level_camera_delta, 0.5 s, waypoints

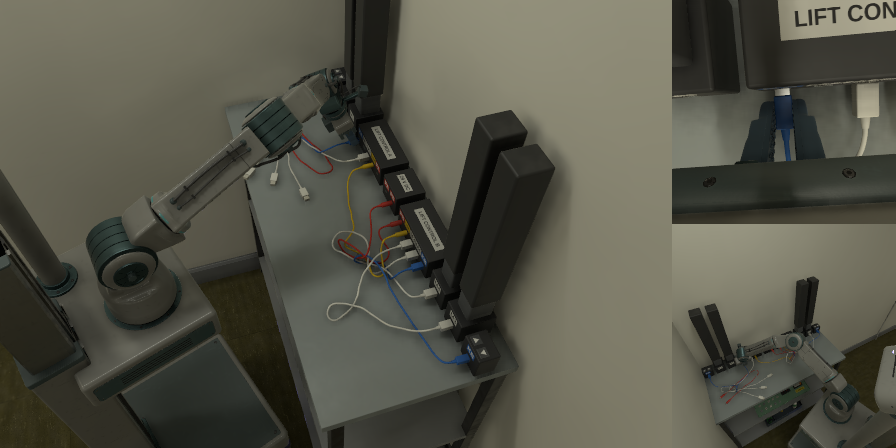R 47 1129 1203, 38 92 12, 30 0 -95, 14. Base. Camera 1168, 0 78 62, 100 0 0

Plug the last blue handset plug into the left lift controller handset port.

R511500502501500499486 B500500501
